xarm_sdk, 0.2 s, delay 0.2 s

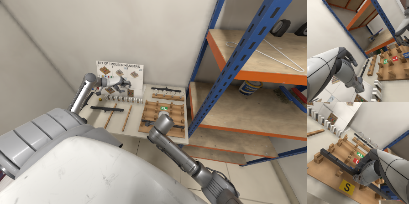R 433 187 939, 0 0 -100, 91 42 0, 6, tips 17 39 134, 25 61 135, 7 62 135, -11 60 131. L 479 512 1053, 42 -29 -86, -70 50 -50, 24, tips 15 -23 122, 17 -79 124, 7 -47 80, -11 -43 71. Base. Head 33 51. Camera 117 46 1593, 53 34 -78, 55 -84 0
right.set_servo_cartesian([432.5, 187.3, 939.1, -179.8, 0.0, 114.7])
right.set_gripper_position(51)
right.move_thumb(16.7, 38.9, 133.9)
right.move_index(24.6, 61.2, 135.1)
right.move_middle(6.7, 61.6, 134.7)
right.move_ring(-11.5, 60.2, 131.3)
left.set_servo_cartesian([478.5, 511.6, 1052.9, -149.7, 0.5, -125.4])
left.set_gripper_position(198)
left.move_thumb(15.1, -22.6, 122.4)
left.move_index(16.8, -78.7, 123.6)
left.move_middle(6.5, -47.2, 80.3)
left.move_ring(-10.7, -43.4, 71.1)
base.move(0.0, 0.0, 0.0)
head.move(33.1, 50.9)

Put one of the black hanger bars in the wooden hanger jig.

right.set_servo_cartesian([433.0, 186.6, 933.5, -178.8, -0.3, 117.3])
right.set_gripper_position(0)
right.move_thumb(16.7, 61.3, 125.9)
right.move_index(22.5, 49.2, 130.0)
right.move_middle(5.7, 56.6, 132.7)
right.move_ring(-11.4, 57.5, 130.3)
left.set_servo_cartesian([478.6, 511.5, 1053.0, -149.7, 0.5, -125.4])
left.set_gripper_position(201)
left.move_thumb(15.3, -22.5, 122.5)
left.move_index(17.0, -78.5, 123.8)
left.move_middle(6.5, -47.2, 80.4)
left.move_ring(-10.8, -43.9, 71.1)
